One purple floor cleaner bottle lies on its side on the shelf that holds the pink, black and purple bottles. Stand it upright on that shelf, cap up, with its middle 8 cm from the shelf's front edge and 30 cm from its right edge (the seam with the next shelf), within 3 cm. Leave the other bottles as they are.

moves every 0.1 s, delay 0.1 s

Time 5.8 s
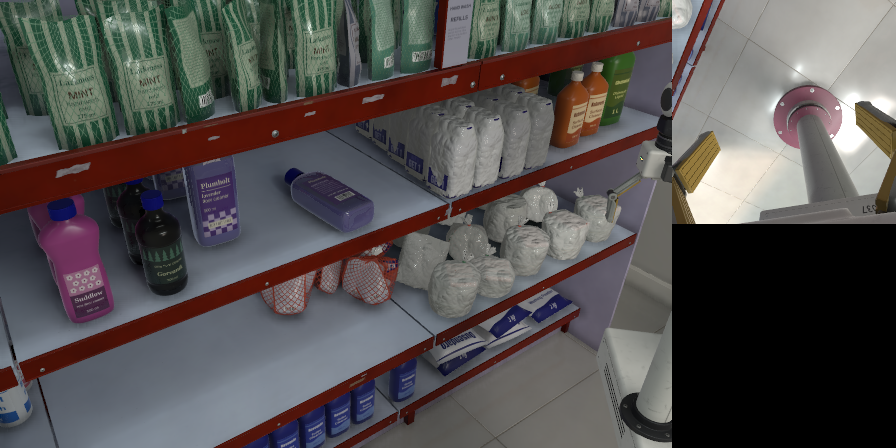C532 R667663512500600500598500480144

hold
R496499501502499501500
R490498503504498502500
R478495505508496504500
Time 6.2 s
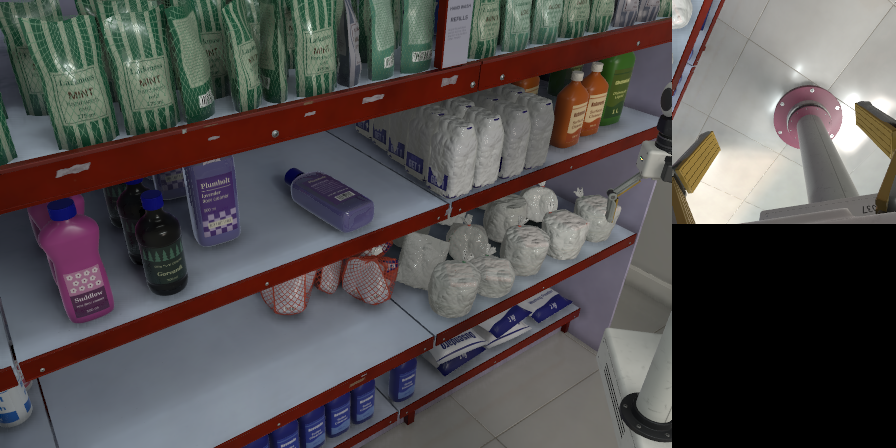C532 R666663512499600501598501481144

R467493506511494506500
R455491505514491507500
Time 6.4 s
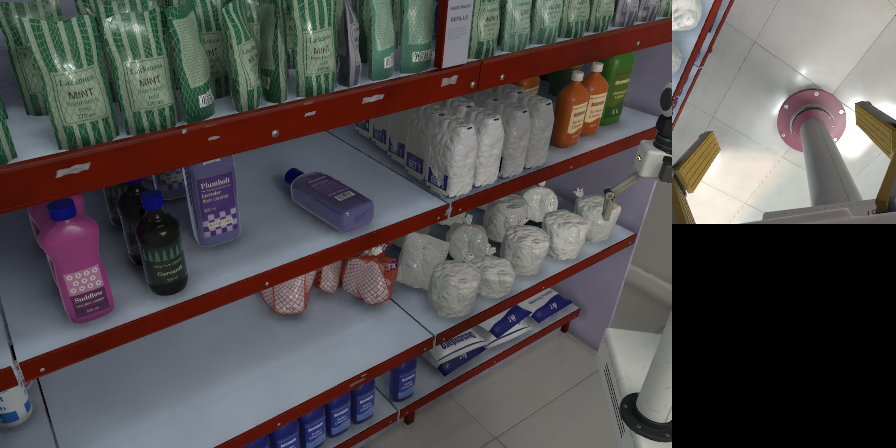C532 R662662513497600506599504483144

R447490502516489508500
R440489498517488508500
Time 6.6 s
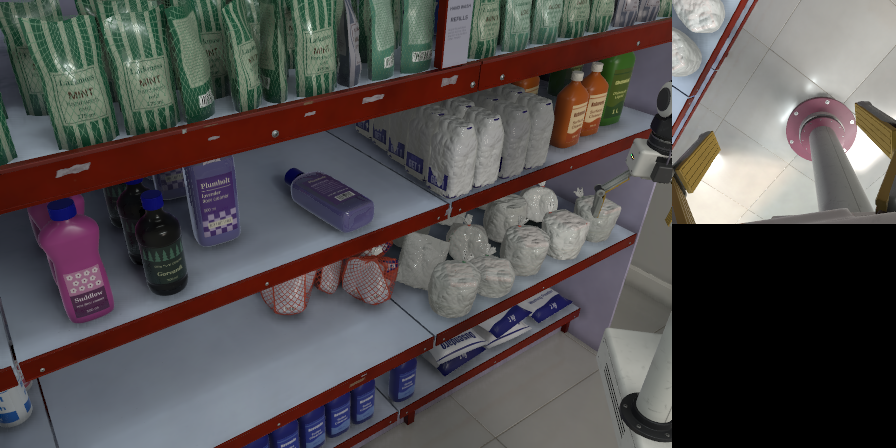C532 R654661514492599514599509489144

R437488494516487508500
R435488491515486507500
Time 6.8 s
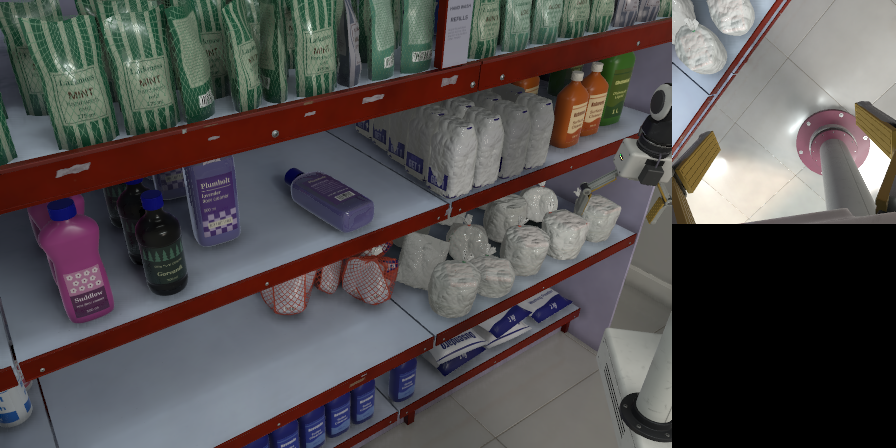C532 R646659514488597521599513496144

R435488488515485506500
R435489486514485505500
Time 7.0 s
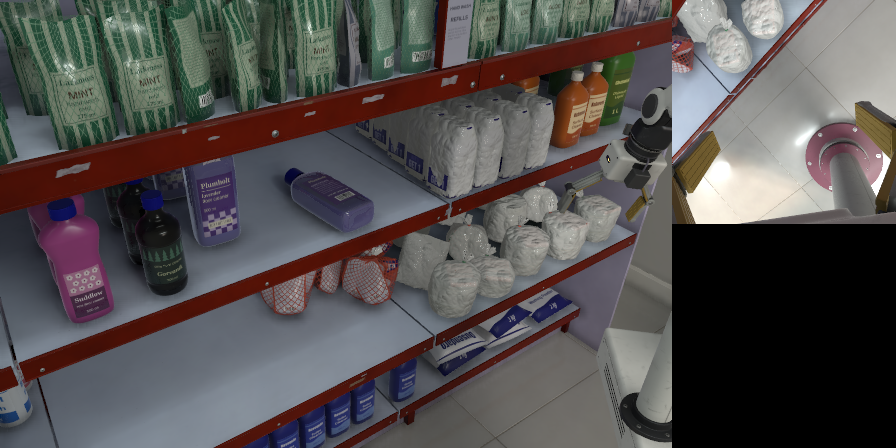C532 R635657512482594529598517505144

R435490484513485505497
R435490484512485505500
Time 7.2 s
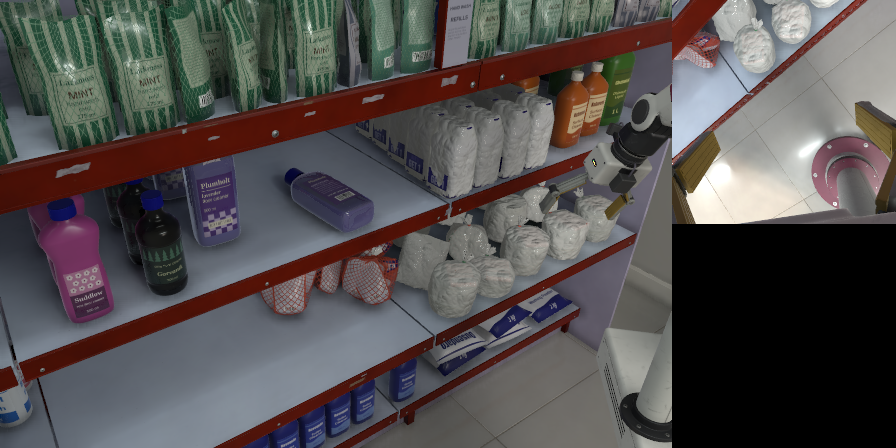C532 R624655510477590536597519516144

R435490483512485505493
R434490483511485504500
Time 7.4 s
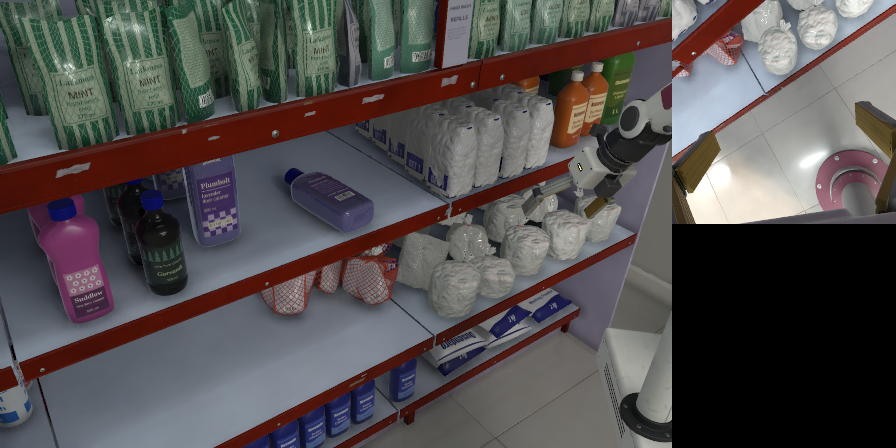C532 R610653506470586541594519528143

R434490482511485504495
R433490483511486504500
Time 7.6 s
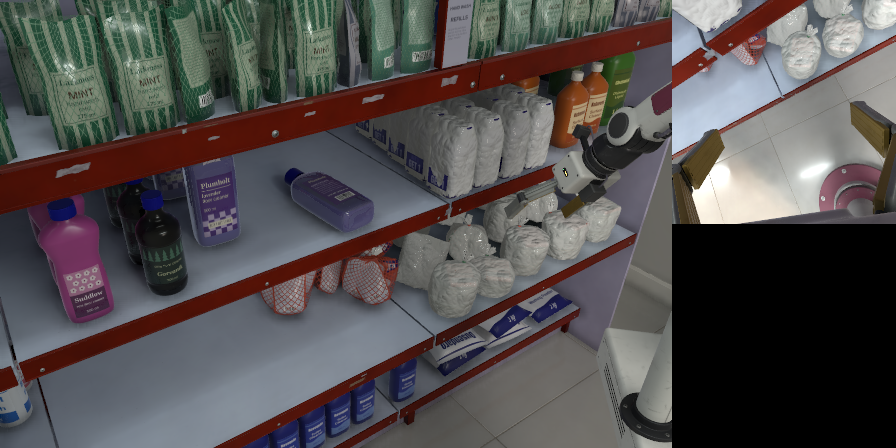C532 R598652503464582544591519538134

R434490482511487504497
R440491485510489503500
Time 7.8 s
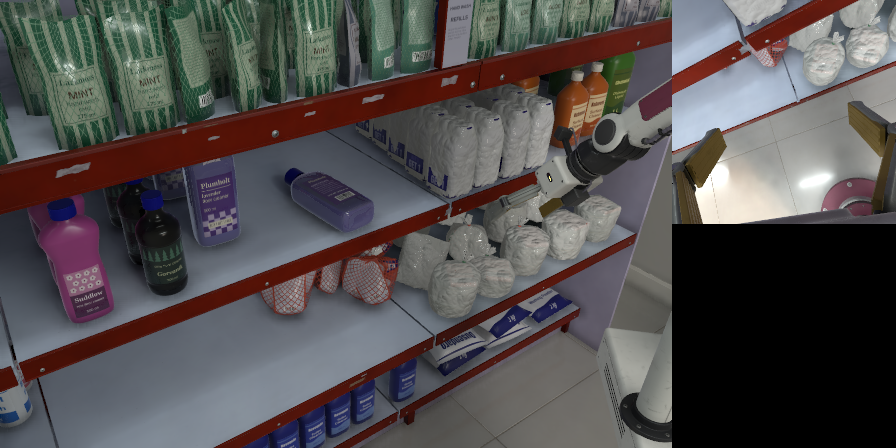C532 R587651501459579546587518546131

R450491487508491502500
R459492490506493502500
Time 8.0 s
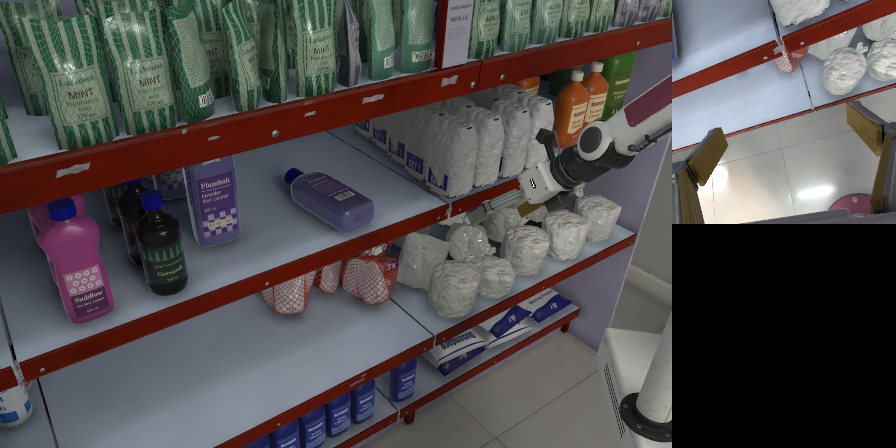C532 R579650499456576548584516552130

R463493491505495502500
R459493491506495502495
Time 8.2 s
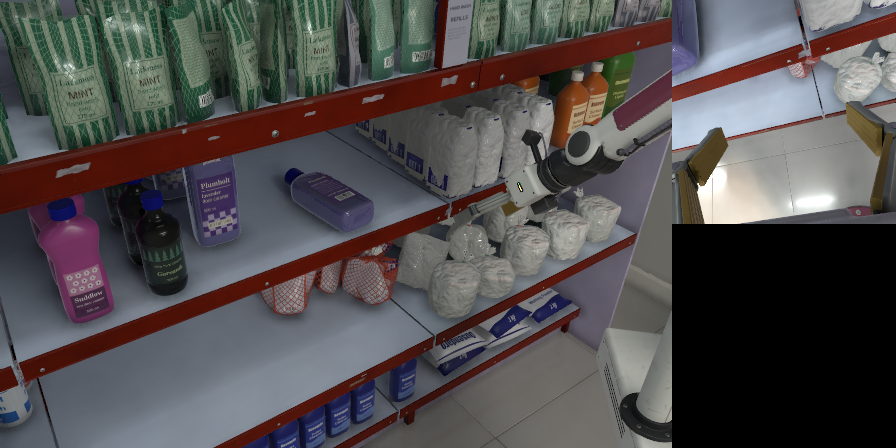C532 R571649496452573549581515557130

R449493491508494502500
R439493492510493502497
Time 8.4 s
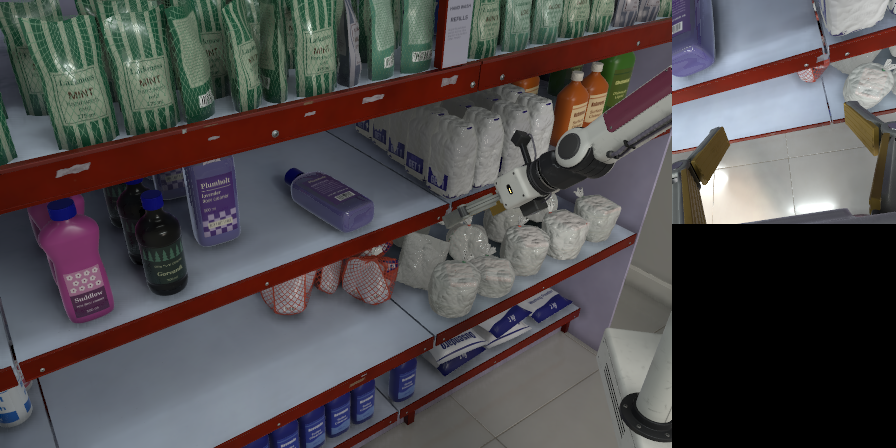C532 R566648495451571550580514559125

R434494493511494503500
R433494497512496503500
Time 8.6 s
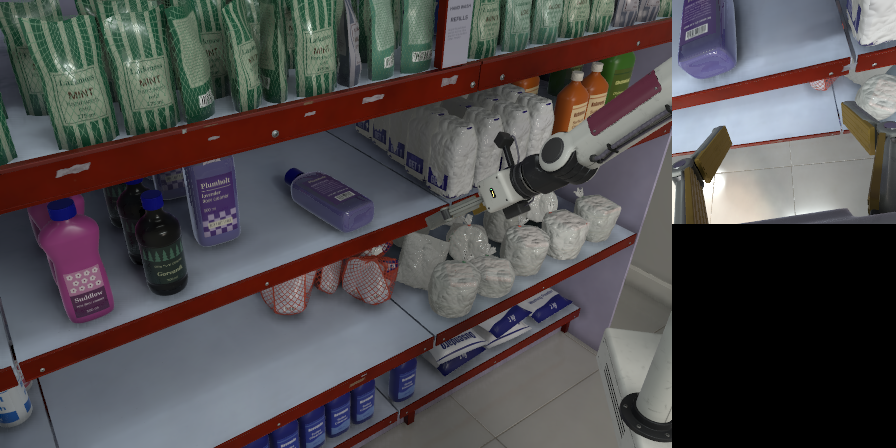C532 R556647494448568552577511562122

R433495501513498503500
R436497506512499503500
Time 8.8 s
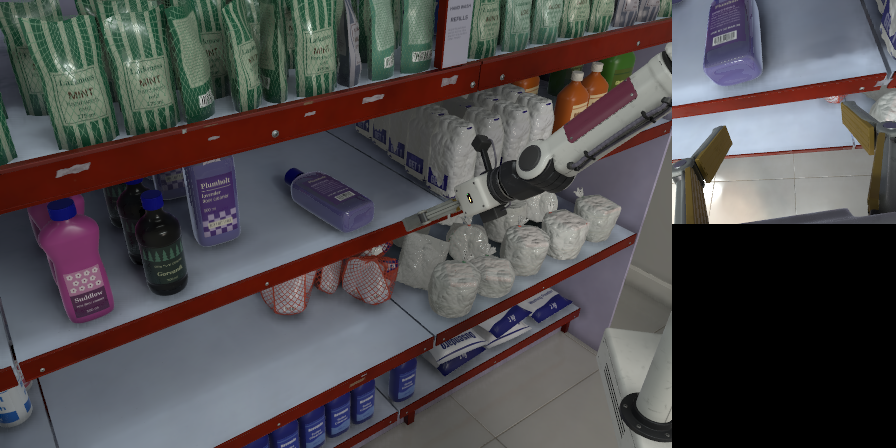C532 R541646493446562556575507565122

R442499511511501504500
R453500514509502504500
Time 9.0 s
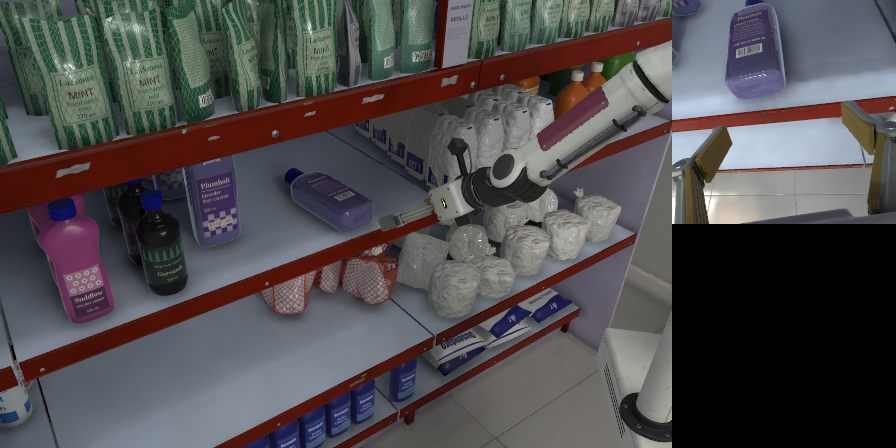C532 R530646494445557560575503566122

R466500514507502503500
R479500510505502502500
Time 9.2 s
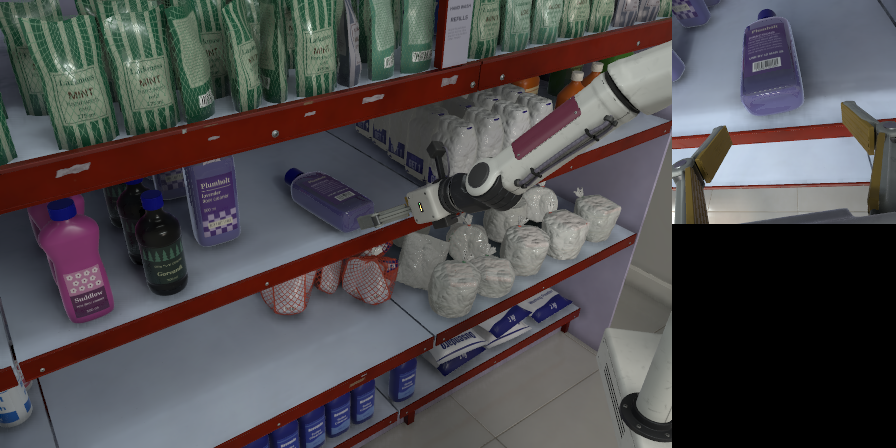C532 R522646496445553564576501565122

R490499506
hold
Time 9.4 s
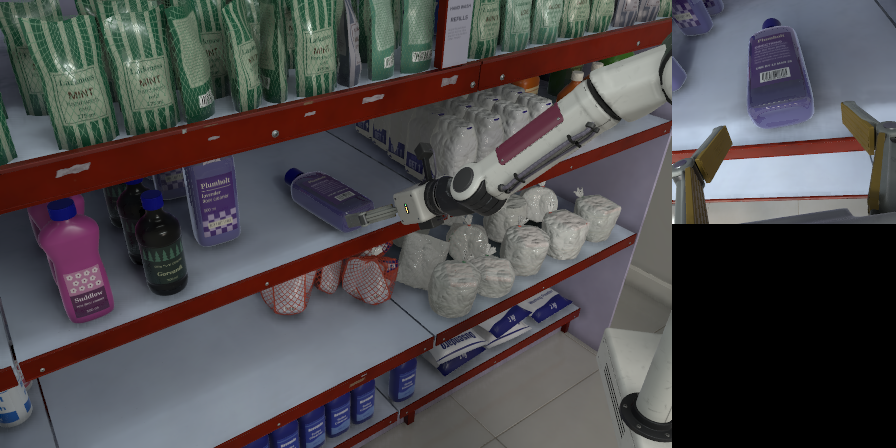C532 R518646498445551566577500564122

hold
hold
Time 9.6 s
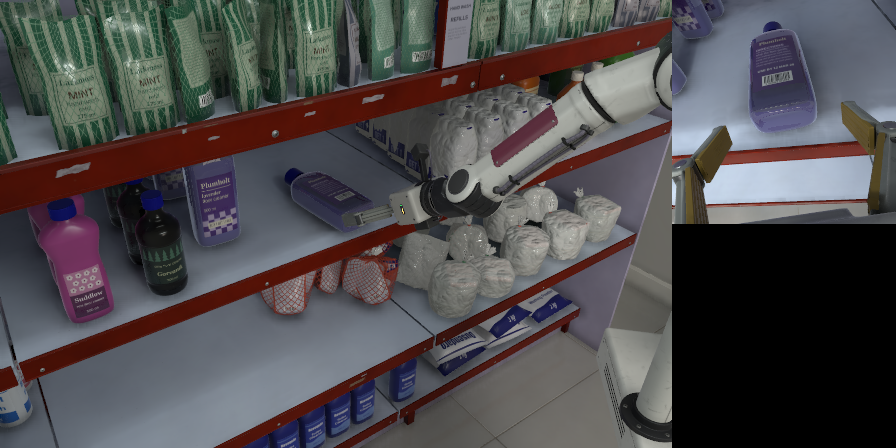C532 R518646498445550567577500564122

R495501506
R489503513
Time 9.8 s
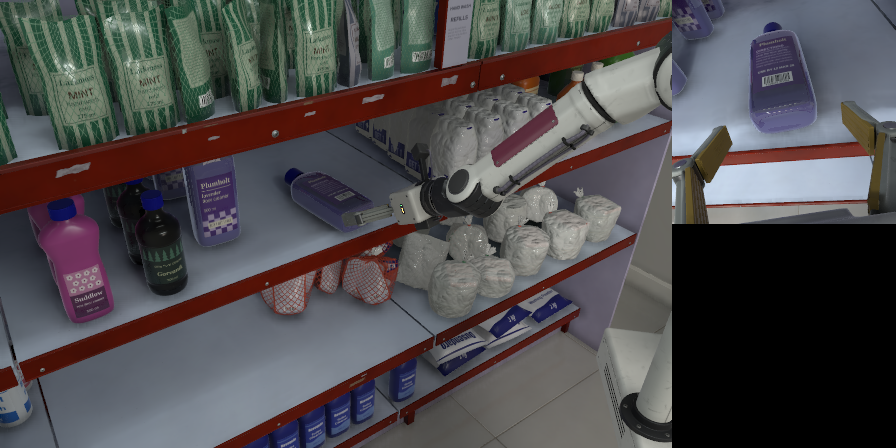C532 R517646499445550567577500564122

R480506523
R475507529
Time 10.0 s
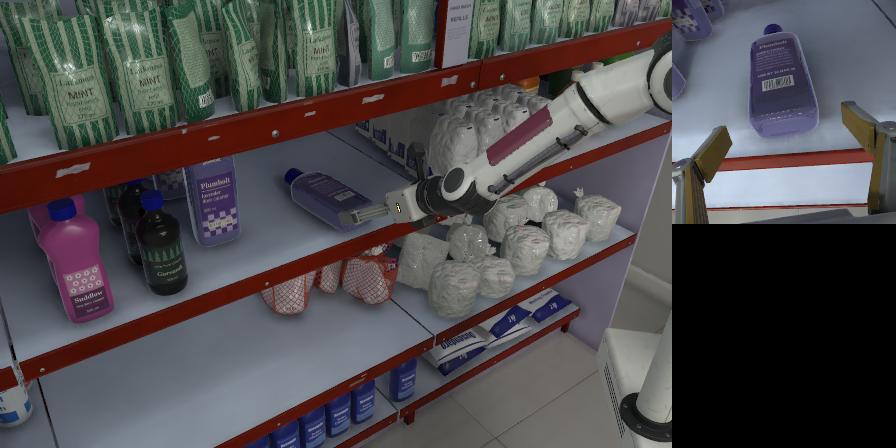C532 R514646502445550567577500564122

R470508534
R469507535
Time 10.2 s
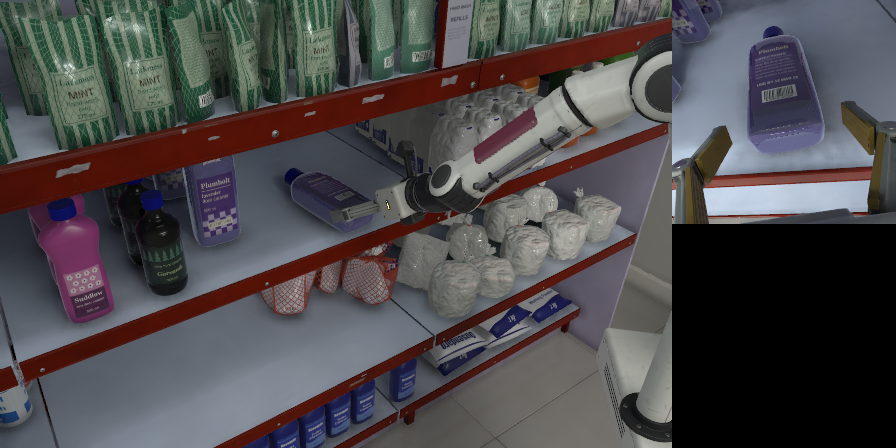C532 R509648508445550567577500564122

R469508535
R470508535
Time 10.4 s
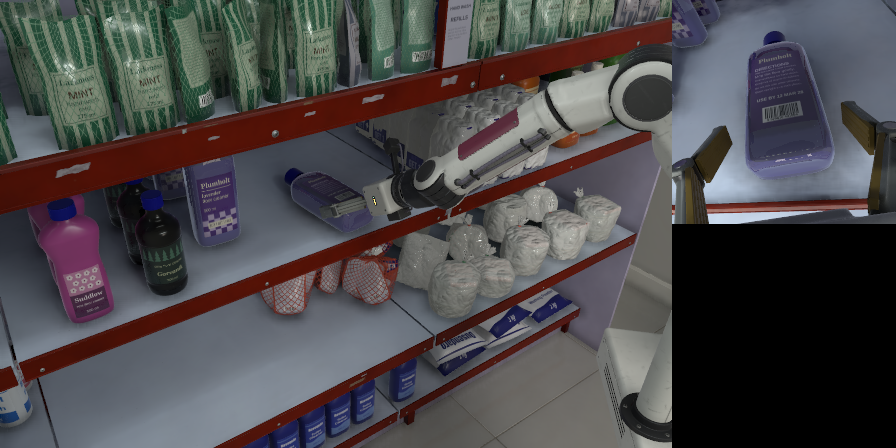C532 R504649514445550567577500564122

R472509533
R474509530
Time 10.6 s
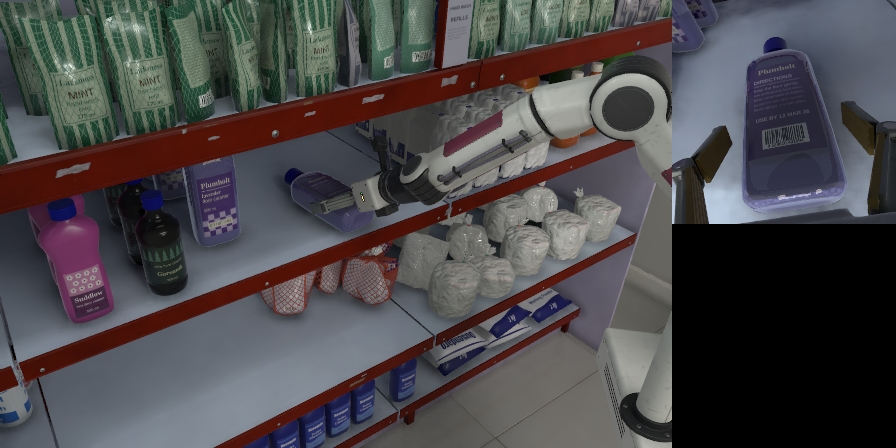C532 R499651520445550567577500564122

R479507525
R482506520
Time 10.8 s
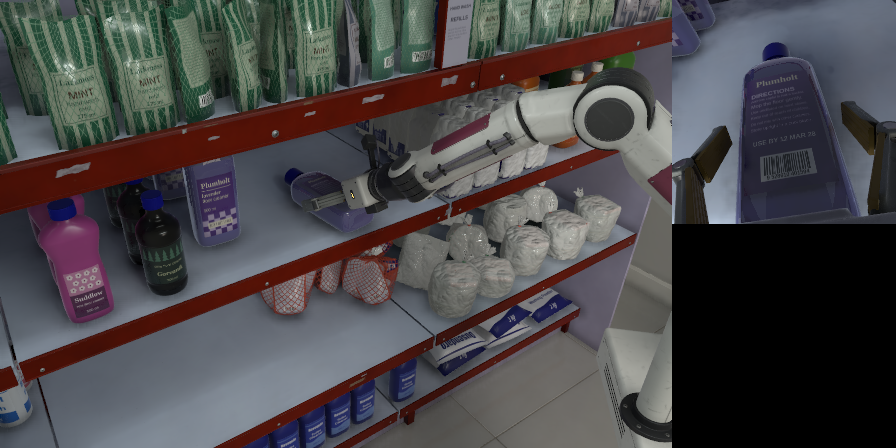C532 R495652524445550567577500564122

R488504515
R491503510500500500462
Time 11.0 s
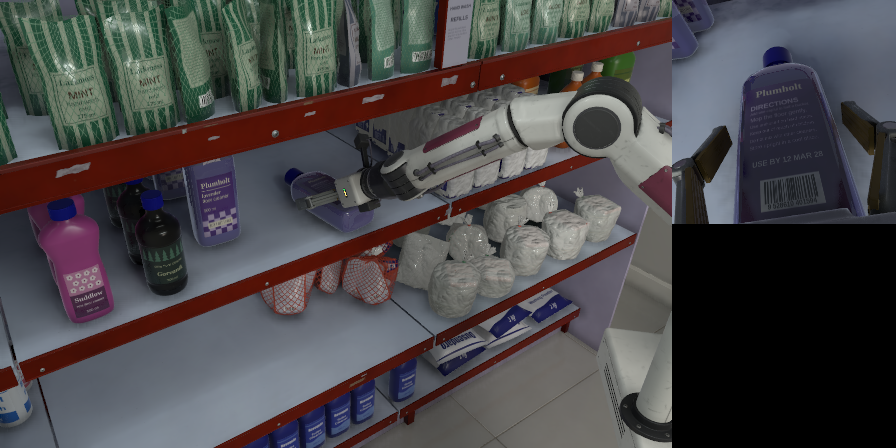C532 R492654528445550567577500564122

R495500506
R497500503
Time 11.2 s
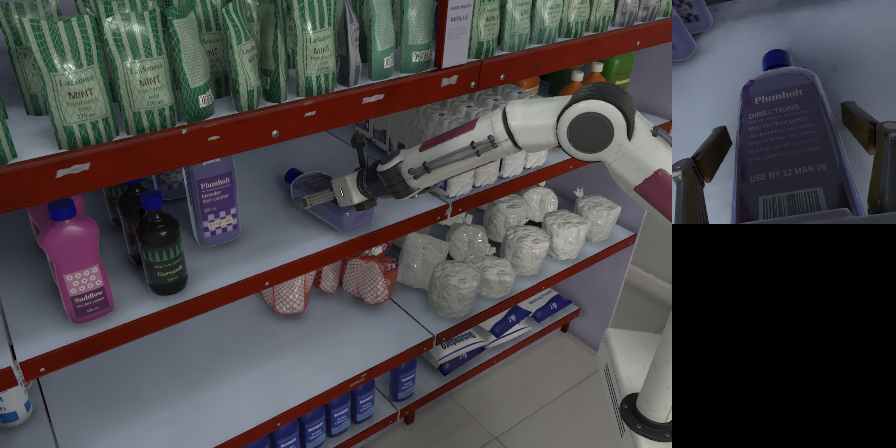C532 R491654529445550567577500564122

hold
hold
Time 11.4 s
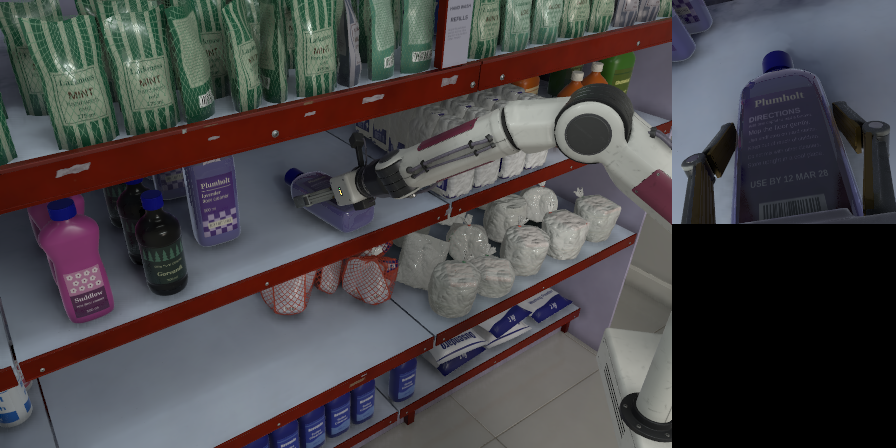C532 R491654530445550567577500564095

hold
hold
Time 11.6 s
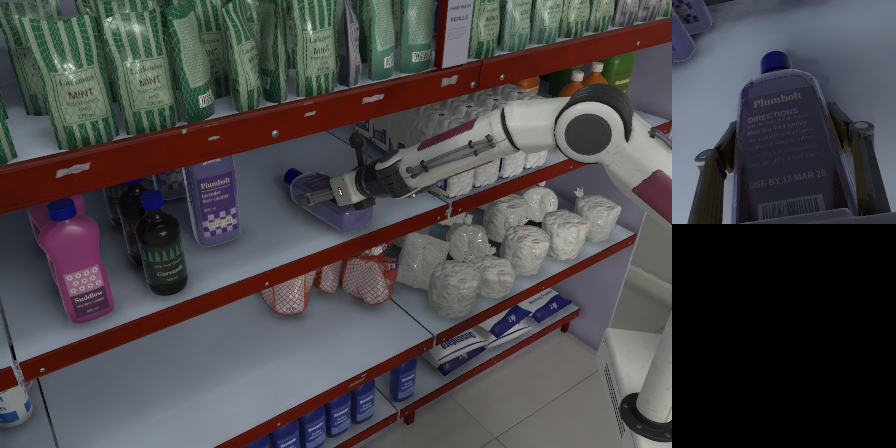C532 R491654530445550567577500564089

R499500500500499501492
hold
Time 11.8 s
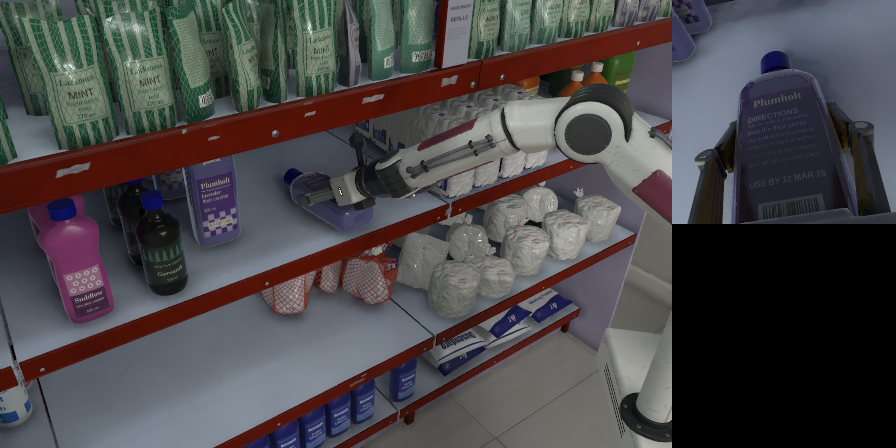C532 R491654530445550567577500564089

hold
hold
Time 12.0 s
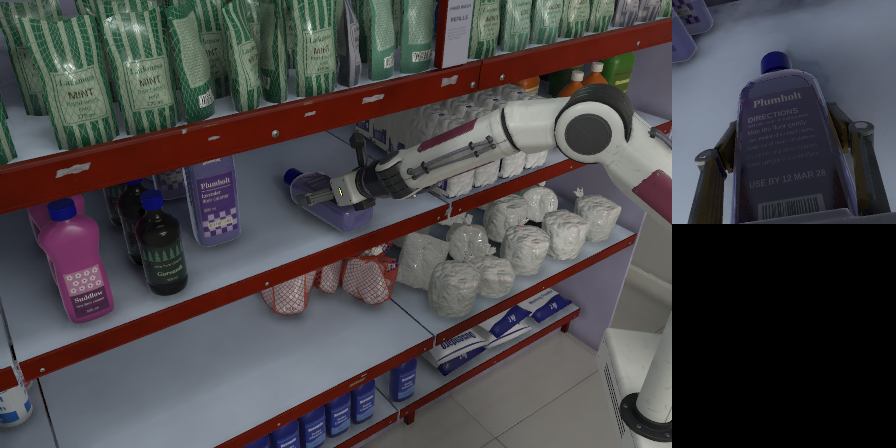C532 R491654530445550567577500564089

hold
R502493497501500501500
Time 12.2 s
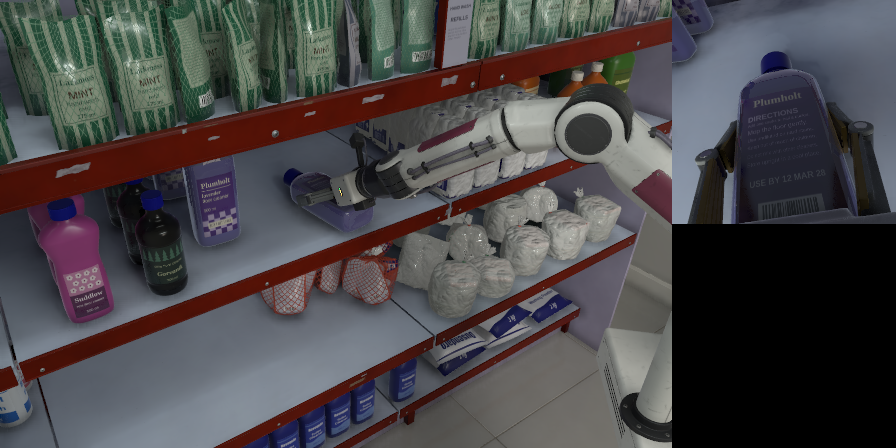C532 R491654530445550567577500564089

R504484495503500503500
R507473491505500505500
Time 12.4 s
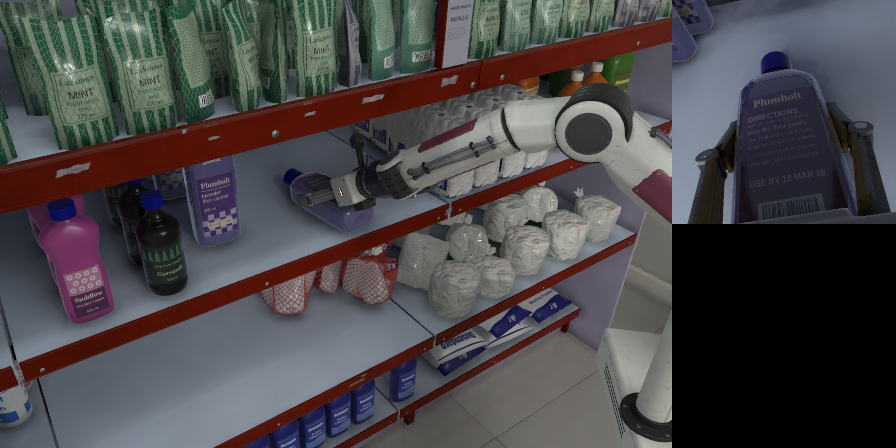C532 R491653529444549567577500564089

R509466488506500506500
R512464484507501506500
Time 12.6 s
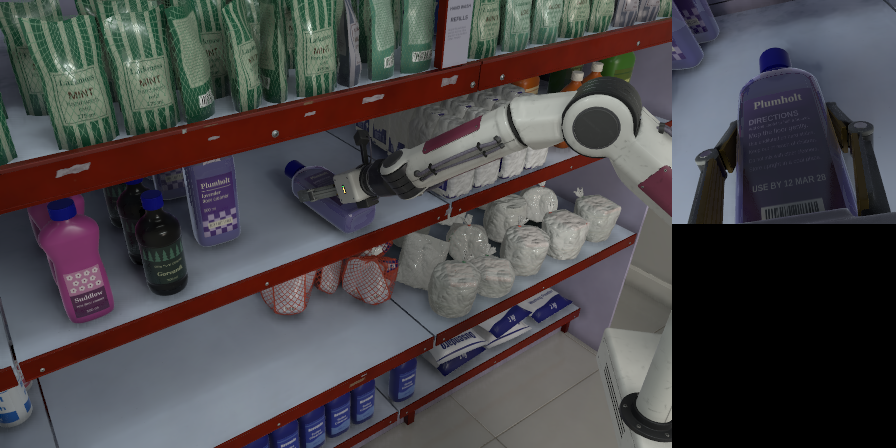C532 R493647527442544569577500564090

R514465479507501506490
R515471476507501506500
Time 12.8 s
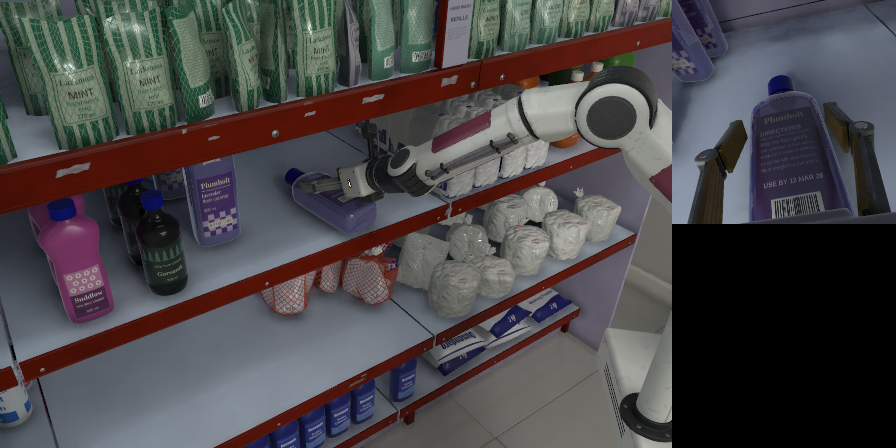C532 R495640524441539571577500564090

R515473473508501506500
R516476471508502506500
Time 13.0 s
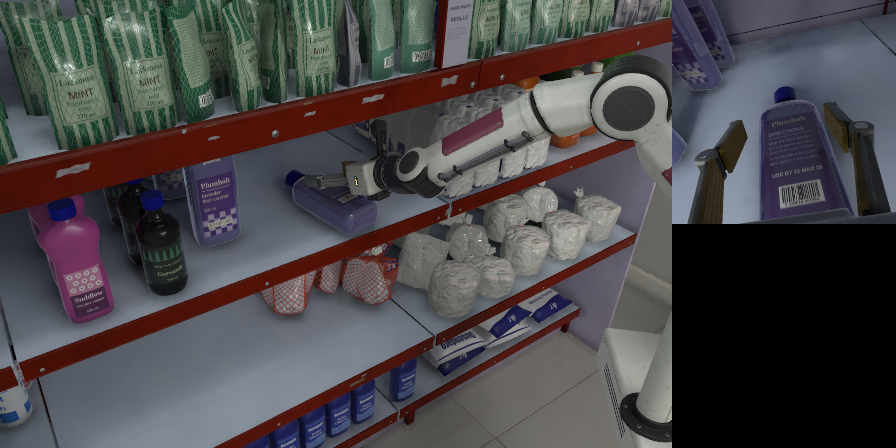C532 R498635519440533573577500564090

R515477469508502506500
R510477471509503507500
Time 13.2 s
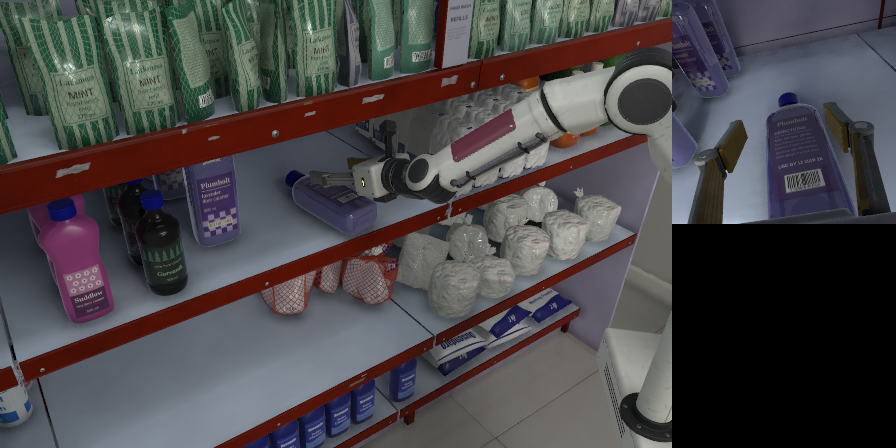C532 R501631514440527575578500563088

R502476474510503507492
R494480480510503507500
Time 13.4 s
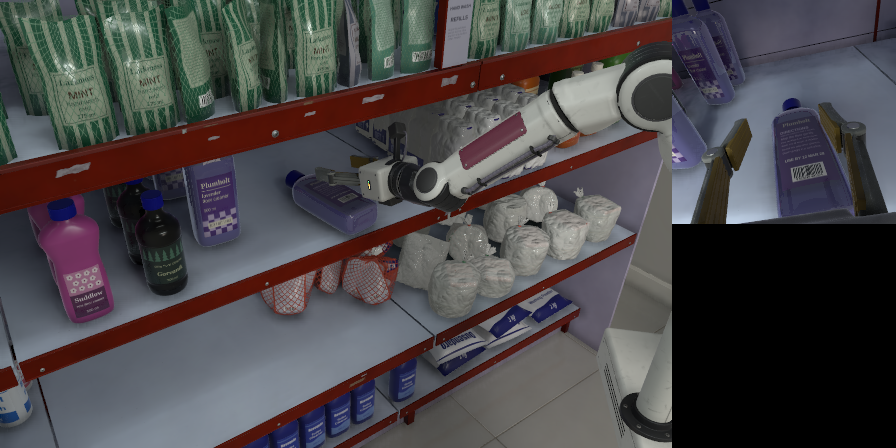C532 R502627509440520577579500561080

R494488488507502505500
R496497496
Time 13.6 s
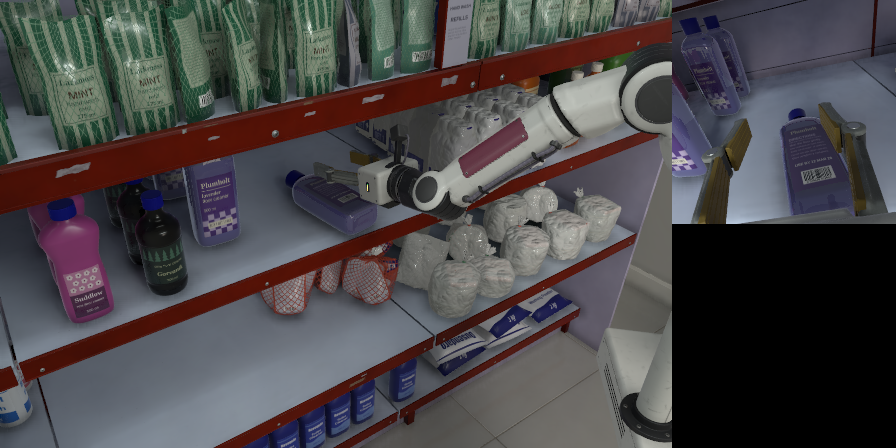C532 R500624506440514579580500560080

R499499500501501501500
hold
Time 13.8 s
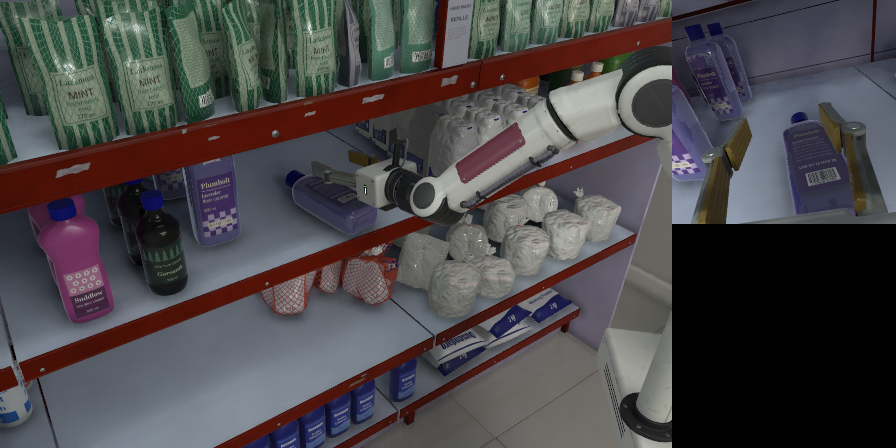C532 R500624506441513579580500560080

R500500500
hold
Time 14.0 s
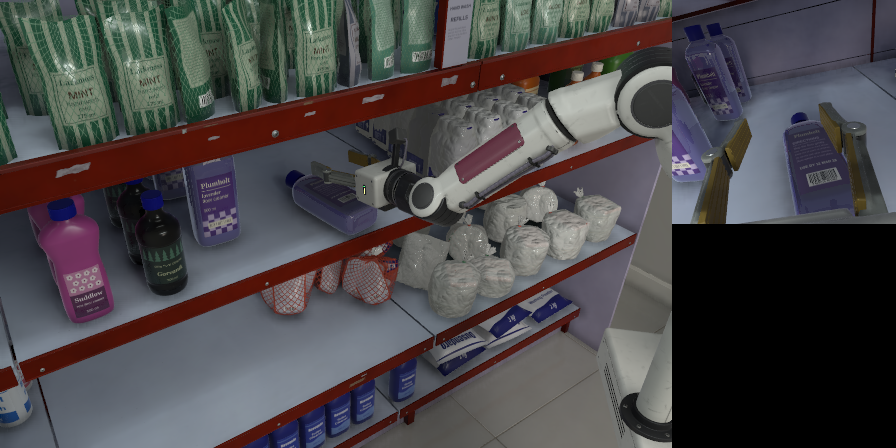C532 R500624506441513580580500560080

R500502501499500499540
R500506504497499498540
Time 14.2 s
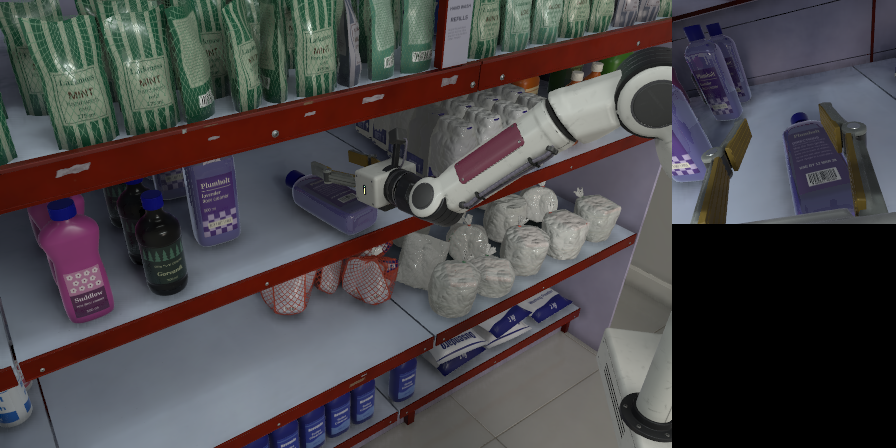C532 R500624506441513580580500560093

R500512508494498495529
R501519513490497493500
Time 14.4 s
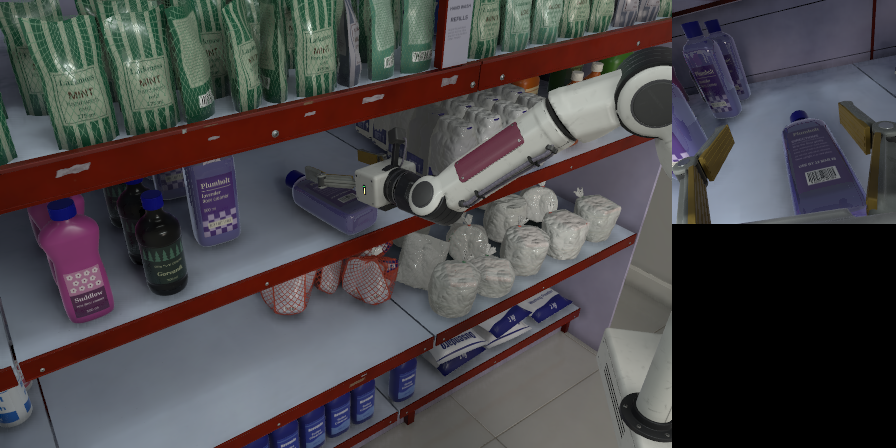C532 R500625506441515579580500560122

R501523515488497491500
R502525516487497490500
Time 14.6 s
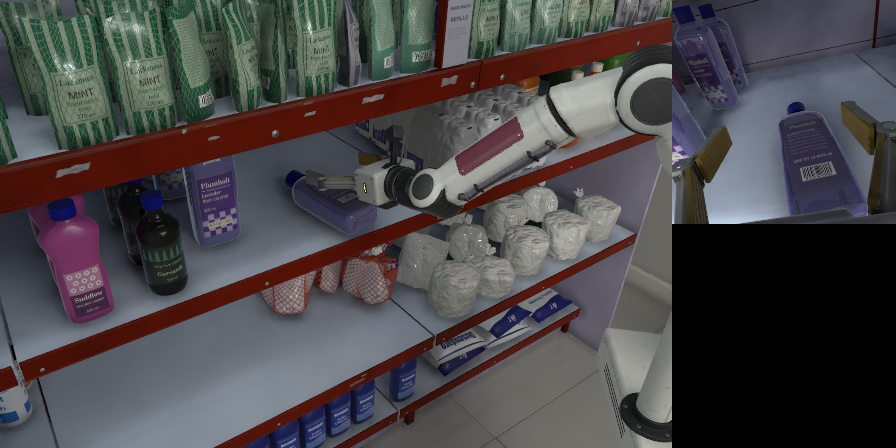C532 R500630510440525576579500562122

R501525516487496489500
R500526517488496490500
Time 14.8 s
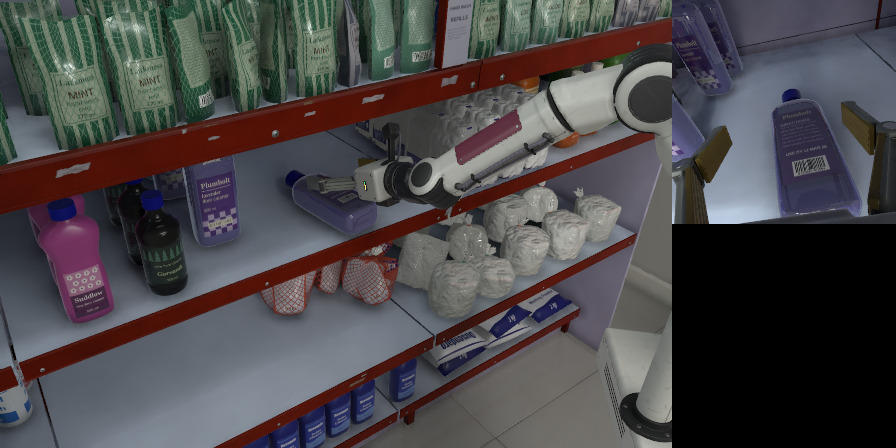C532 R500634512441535573578500563122

R498527517489497491500
R494530518490498492500
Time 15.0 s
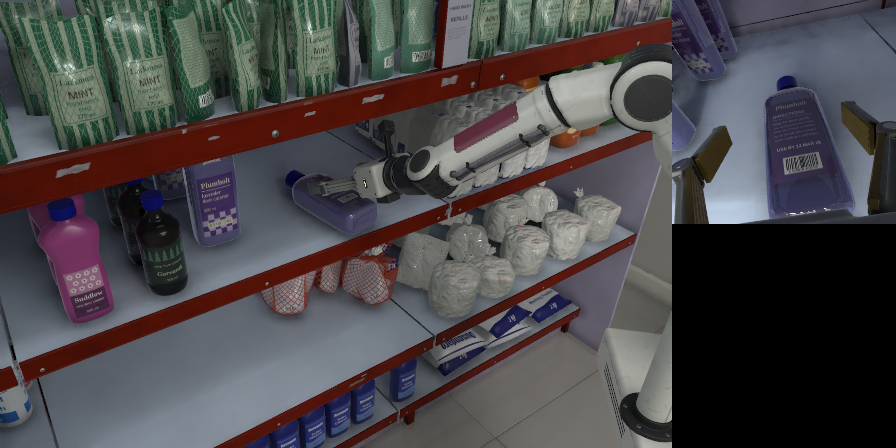C532 R500637515441541570576500565122

R490529518492498494500
R487529518495499496500
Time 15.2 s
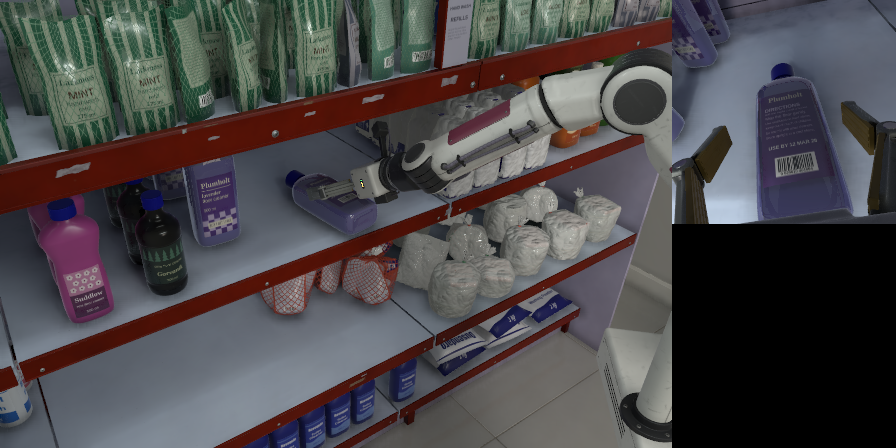C532 R499644519443549566576500566122

R487525517497499498500
R487521514
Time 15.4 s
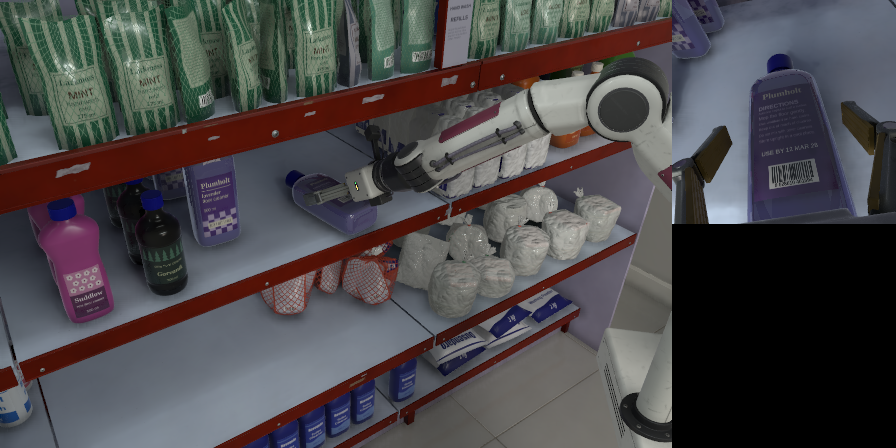C532 R496649522444552564575500566122

R489515513499500499500
R491511510
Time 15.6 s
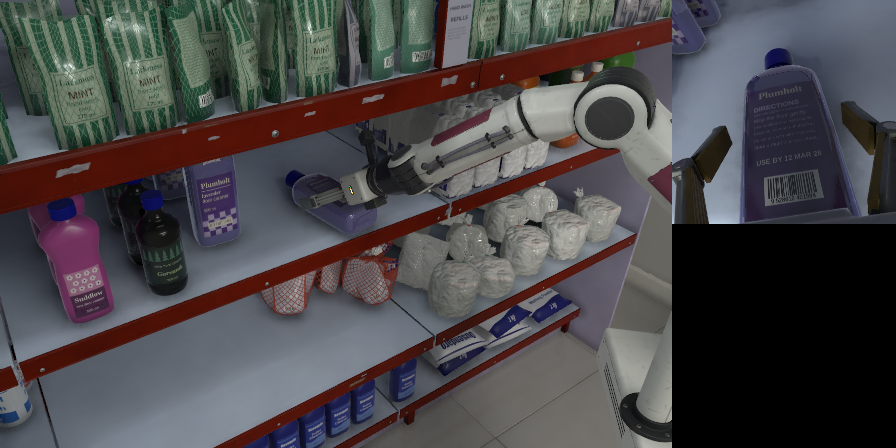C532 R495652524444552564575500566122

R494507508500500499460
R496503504500500500460
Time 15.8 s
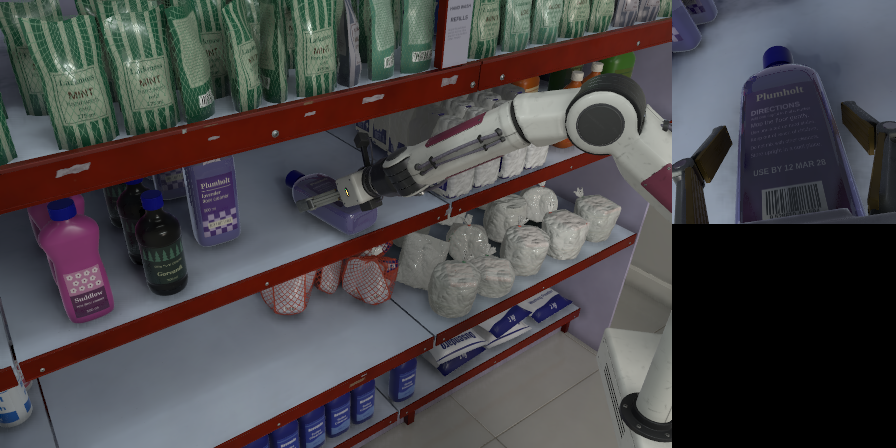C532 R493654526444553564575500566122

R498502502500500500460
hold
